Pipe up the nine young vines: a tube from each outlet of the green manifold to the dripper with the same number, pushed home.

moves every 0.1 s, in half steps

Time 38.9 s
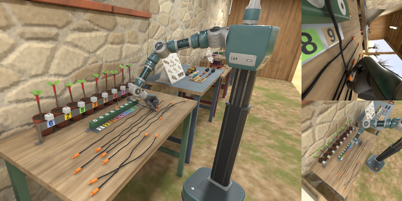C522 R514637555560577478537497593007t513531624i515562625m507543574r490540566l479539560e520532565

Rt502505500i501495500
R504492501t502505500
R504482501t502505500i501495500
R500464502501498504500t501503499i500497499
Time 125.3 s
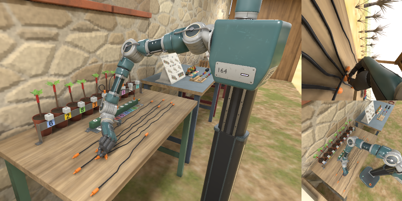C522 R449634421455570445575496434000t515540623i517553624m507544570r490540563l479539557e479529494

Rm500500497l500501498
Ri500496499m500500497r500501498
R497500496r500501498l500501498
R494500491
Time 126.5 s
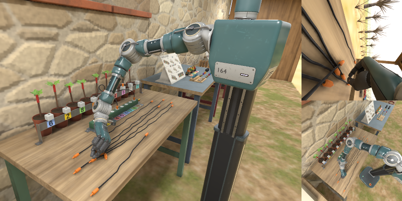C522 R444629414456570444576497435000t515540623i517554625m507544569r490541561l479540556e477529491

R510452508504474497500m499500505
R510474508504476497500m500499504r500500504
R503492504502488500500m500500502l500500501
Rl500500501
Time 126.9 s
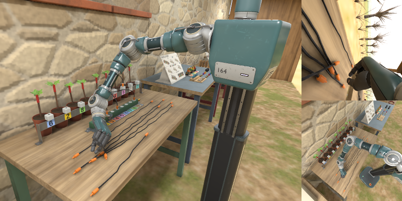C522 R445625415463572441583497445000t515537624i517556626m506543574r490540566l479539559e477525492

hold
Rt500499500i499501500
R504496501500494500500t500493500i499507500
R505494505502488500500t500492500i499508500
R508488507504476497500
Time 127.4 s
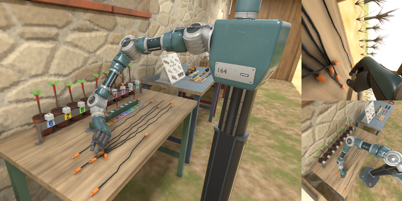C522 R445624416466572440586497448005t515532624i516561626m506544574r490540566l479539560e477525492

R512484510505464497500
R515478513507450496500
R518476517510440498500
R518474519512436498500
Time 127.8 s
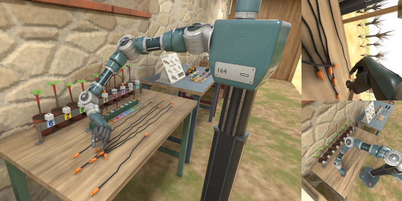C522 R449621418488576436598497479010t515529624i516564626m506544574r490540566l479539560e474525488

R520472518512436500500
R519474514510440500500
R517478511508446500500
R514484507506460501500
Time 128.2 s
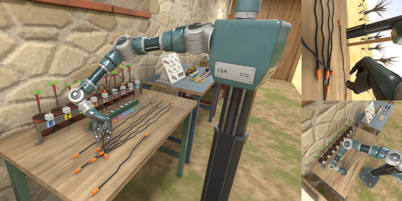C522 R453616422515580442598498521010t515529624i516564626m506544574r490540566l479539560e471525481

R511488504504472501500
R507492503502484502500
hold
hold
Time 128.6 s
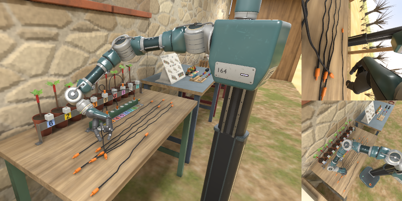C522 R454614423521582446594498534010t515529624i516564626m506544574r490540566l479539560e470524479

R506516501
R506538501500500498500e495522475
R506564501498500498500e494536460
R504580499496500499500
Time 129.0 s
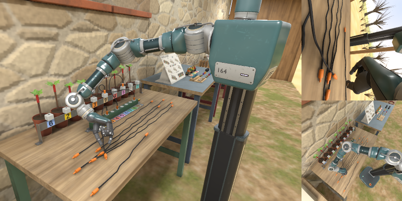C522 R454622423522581446594497534010t515529624i516564626m506544574r490540566l479539560e469528475

R506578501
R506562501498500500500
R504540501
R504522501
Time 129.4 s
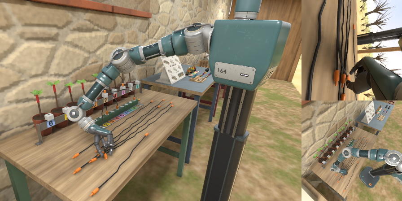C522 R455635423523580444594497534010t515529624i516564626m506544574r490540566l479539560e470538468

R502508500
hold
R504502499500500500500
hold
Rt502502501i500496500
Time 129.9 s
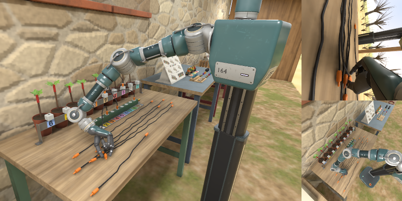C522 R455636423523579444594497534009t514530624i515564626m506544574r490540566l479539560e470539467

Rt501504500i500494500
Rt501505500
Rt502506500i501493500
Ri501492499
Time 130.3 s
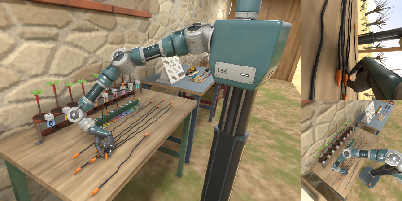C522 R455636423523579444594497534004t514533624i515561626m506544574r490540566l479539560e470539467

Rt501505500i501491499
Rt501502499i501494498
Rt502508497i502488496m500500499r500500499l500500499
Rt502515495i503482493m500500497r500500497l500500497
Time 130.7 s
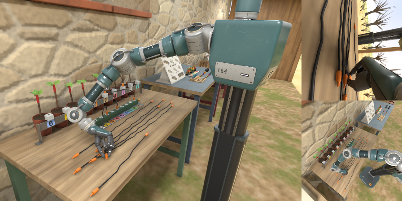C522 R455636423523579444594497534002t514534624i516559626m506544574r490540566l479539560e470539467

Rt503519493i504478491l501500497
Rm500500497r500500497
Rm500500497r500500497l501501497
Rt502517494m500500497
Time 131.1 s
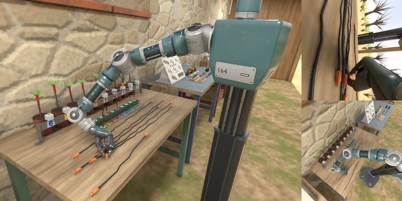C522 R455636423523579444594497534000t514536624i516558626m506544571r491540562l479539556e470539467

R502494500m500500497r500500497
R502486500m500500497r500500497l500500498
R502468502502500502500t502514495i503482493m500500497l500500498
R504450507507496503500t502509497i502487496m500500497r499501497l500500498
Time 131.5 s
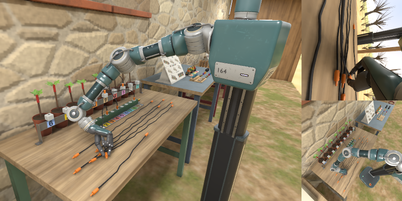C522 R455634423523580444594497534000t514536624i516558626m506544567r491540559l479540553e470536469

R504432518516492507500t502507498i502489497m500500497l500501498
R504422528525486513500m500500497
R502412540535480519500t501509498r500501499l500501499
R504408550544476524500t501511497r500502499
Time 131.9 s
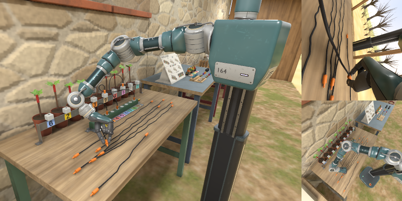C522 R455621428520588457591499541002t515534624i517557626m506544564r490541557l479541552e469523478

R506408556548474527500t501513496i501488496
R506408560549474531500t502515495i502486495l500501500
R507408562550474534500t502516495i502484494m500501499
R507410562549472537500t503518494i503482493
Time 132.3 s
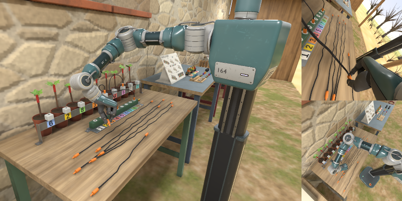C522 R455602441505599491583501556001t514535624i516557626m506544563r490543556l478542551e473513488

R506416558547470537500t503519493i503481492
R503424554542470536500
R496440548538466535500
R486458542532460534500
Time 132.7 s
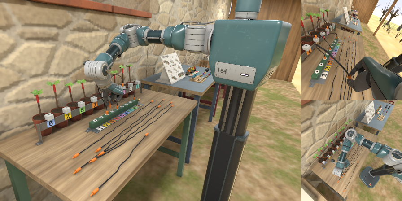C522 R453584456473594522566501575001t514535624i516557626m506545562r490543556l478542551e476511494

R476482532525452532500
R466500521518446529500
R461510516514444528500
R458512515510444527500
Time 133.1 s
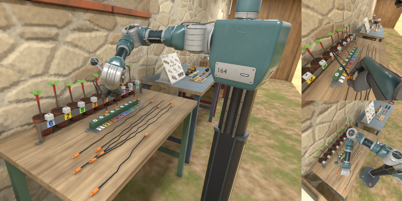C522 R445582461446582519535501594001t514535624i516557626m506545562r490543556l478542551e479511498

R464514514507448525500
R470512512504456522500
R480508510501468516500
R485504507500480510500
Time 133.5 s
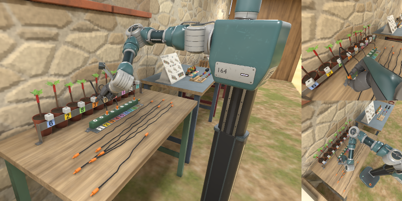C522 R437584463431572503504500600001t514535624i516557626m506545562r490543556l478542551e483511504

R495502503501490504500t503516495i503484494
R500500500500496502500t502510497i502489496l500500499
Rt502509498i501491497
hold
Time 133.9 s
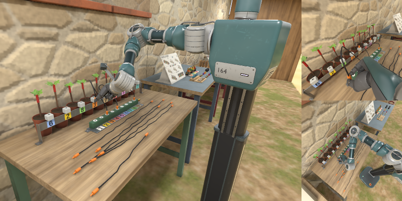C522 R436585463429570499499500600002t514534624i516557626m506545562r490543556l478542551e484511505

Rt502510497m500499501l501500500 B499500500
B493498500
B481495500
B467491500
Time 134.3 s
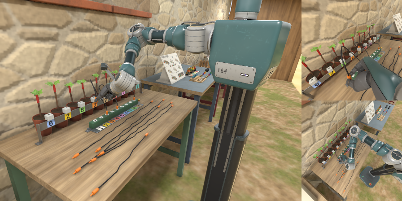C522 R437585465429571500499500600001t515534625i516557626m506545563r490543556l478542551e486511508

B454488499
B446486499
B443485499
B444486500
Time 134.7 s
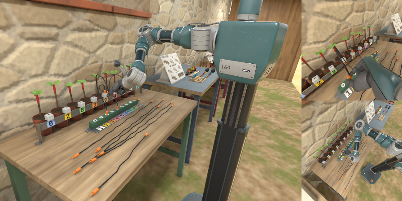C522 R449585486429570500499500600001t515534625i516557626m506545563r490543556l478542551e497511527

B449487500
B458489500
B469492500
B483496500
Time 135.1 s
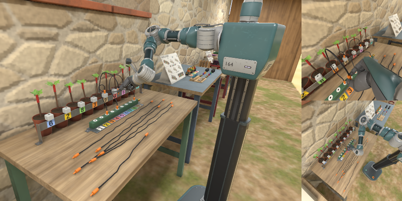C522 R459585502429570499499500600001t515534625i516557626m506545563r490543556l478542551e506511543

hold
hold
hold
hold
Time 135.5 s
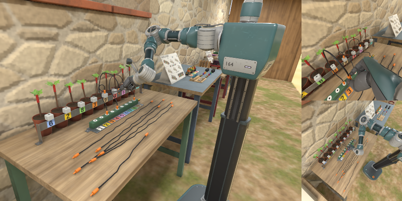C522 R459585502429570500499500600001t515534625i516557626m506545563r490543556l478542551e507511544

hold
hold
Rt500510497
hold
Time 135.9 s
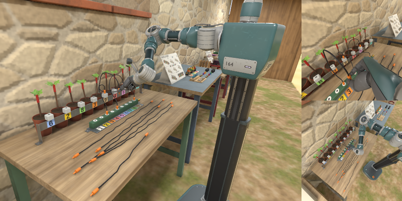C522 R459585503429570500499500600001t515534625i516557626m506545563r490543556l478542551e507511544

hold
hold
hold
hold
hold
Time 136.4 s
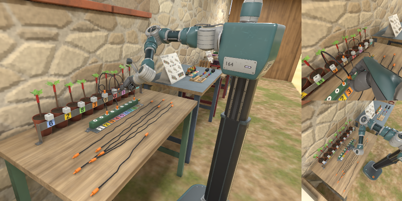C522 R459585503429570500499500600001t514534624i516557626m506545563r490543556l478542551e507511544

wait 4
R493502506
R479506515
R458510525
R442514535
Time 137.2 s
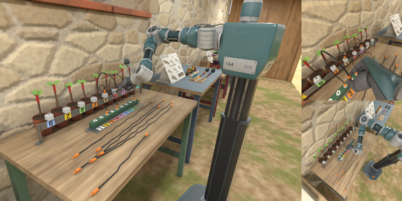C522 R454586505429570500499500600001t514534624i516557626m506545563r490543556l478542551e508511545

R431518541
R425520544t502512496i502489496
R423520545t502514496i502487496
R423520543t503515495i503485495
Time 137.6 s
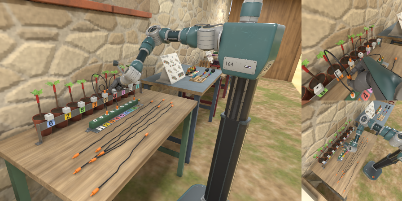C522 R438591514429570500499500600001t514535624i516557626m506545563r490543556l478542551e508511545

R427518542t503517495i503483494m500501499
R434516538t503518493i503481492
R453512528t503519493i503480492
R471506518
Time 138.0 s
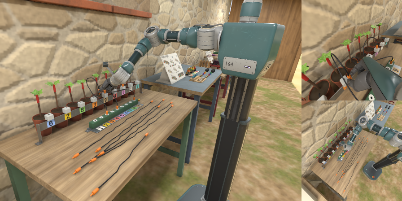C522 R424595522429571500499500600001t514535624i516557626m506545563r490543556l478542551e505512542

R489502508t503516495i503484494
R498500502t503510497i498489496r500500499
Rt504508498i497491497
Rt505509498
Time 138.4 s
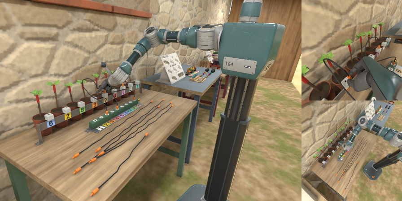C522 R422595523429570500499500600001t513535624i517557626m506546562r490543556l478542551e504512541

hold
Rm500499501r500500501
hold
R500498500
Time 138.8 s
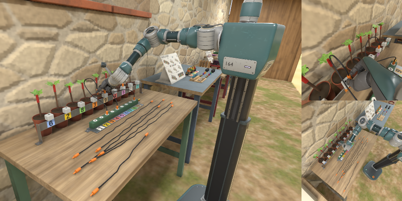C522 R422595523429570500499500600001t516535625i516558627m506545563r490543556l478542551e504512541

R486506501500498498500
R472514502499498496500t501509497
R472514502499500496500
R480510500499500496500
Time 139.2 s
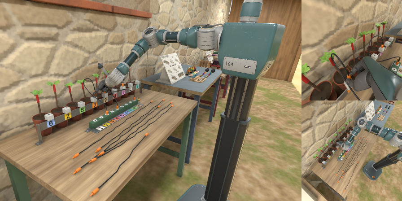C522 R418597523430572499499500600001t516535625i516558627m506545563r490543557l478542551e502513538

R492506502
R500506500
R504506501
R504506501
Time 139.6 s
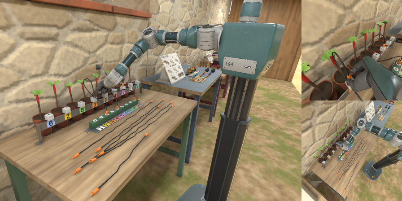C522 R416599523431573499498501600001t516534625i516557627m506544563r490543557l478542551e501514536

R504506501
R504504499
Rt500510497
R504500499
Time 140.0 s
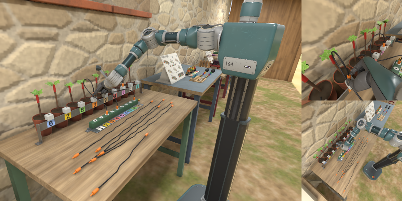C522 R416600523431573499499501600001t516535624i516558627m506545563r490543557l478542551e501514536

Rt500511497i501488496
Rt500513496i501486495r500500499
Rt501517494i503482493
R504500497t502525490i505475489l500500501
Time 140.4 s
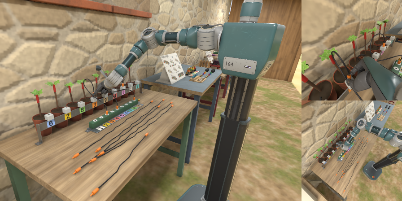C522 R416600524431573499499500600001t515535624i516557626m506545563r490543556l478542551e501515536

R505502497t503529487i506471486
R505504497
R507508496m500501499
R505512497
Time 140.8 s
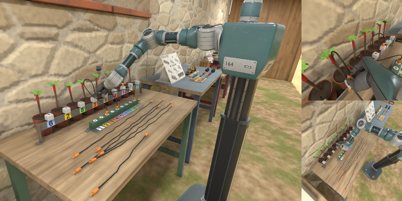C522 R416601523431572499499500600000t515536624i516557626m506545563r490543556l478542551e501515536

R505514497
R504514497
Rt501527488i506471485l500500499
R501504496
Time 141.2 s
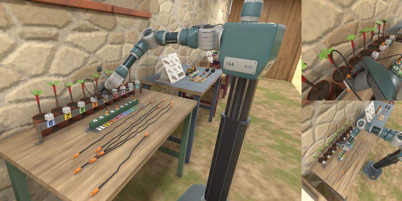C522 R417602524431572499499500600000t518536624i516557626m506546562r490543556l478542551e500515535

R499498494t498527488
hold
hold
hold
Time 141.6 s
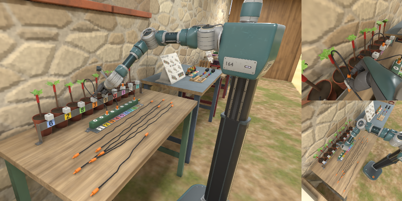C522 R416601523431572499499500600000t517536624i516557626m506546563r490543556l478542551e501515536

R503500493
hold
R503504493
R503508495
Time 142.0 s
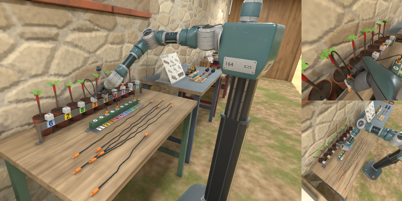C522 R416601523431572499499500600000t516536624i516557626m506546563r490543556l478542551e500515535

R505512495
R505514495
R503514495500500498500
hold
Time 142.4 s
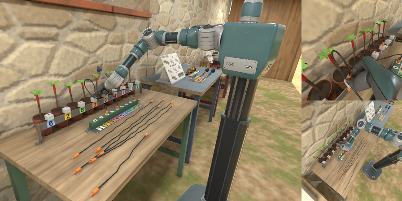C522 R417602523431572499499500600000t516536624i516557626m506546563r490543556l478542551e500515535

R501506496
R499500494t499527488i506470485
hold
hold
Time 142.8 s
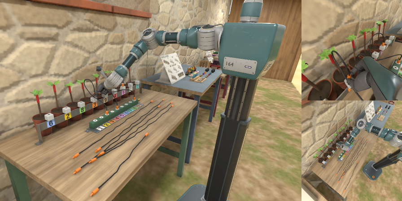C522 R416601523431572499499500600000t515536624i516557626m506546563r490543556l478542551e500515535

hold
hold
Rt501529487i506469484
Ri506468483
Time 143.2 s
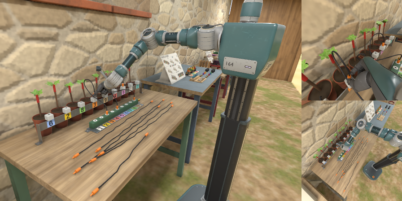C522 R416601523431572499499500600000t514536624i516557626m506546563r490543556l478542551e500515535

R503506495
R503508495t502530486
R505512497e492500489
R506516499
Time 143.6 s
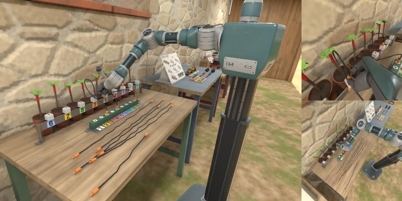C522 R416601523431572499499500600000t514536624i517557626m506546562r490543556l478542551e500515535

R504516497t505530486
R504514497
R501508496
R497502496
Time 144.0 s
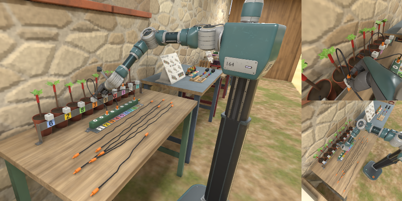C522 R417602523431572499499500600000t516536624i517557626m506546562r490543556l478542551e500515534

R497500496
hold
hold
Rt503524491i504475489
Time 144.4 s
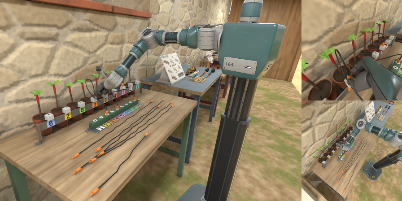C522 R416601523431573499499500600000t515536624i517557626m506546562r490543556l478542551e500515535

R502500498500500498500t501508498i501491497
R501498496501500494500t500499500i500501500
R499496496500498490500t500499500i501501500
R498488498501500473500t500499500i500502500
